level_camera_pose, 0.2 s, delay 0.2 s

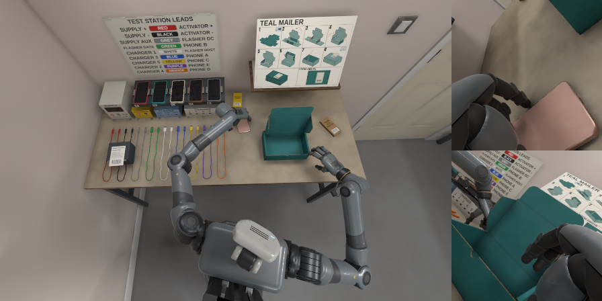R 409 1003 390, -30 81 51, -44 -59 68, 67, tips 17 5 124, 27 88 125, 6 89 125, -16 88 121. L 57 1105 687, -3 98 21, -94 4 -33, 61, tips 16 7 123, 28 -98 125, 6 -44 75, -13 -40 66. Base. Camera 1940, -3 91 41, 100 3 0
R602751348470581551456441568067t500500500i500500500m500500500r500500500 L514776422497598521406504467061t500500500i500500500m500500500r500500500 B500500500

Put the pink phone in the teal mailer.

R602751348470581551456441568066 L514777422497598521406504467043t501494500i499505500
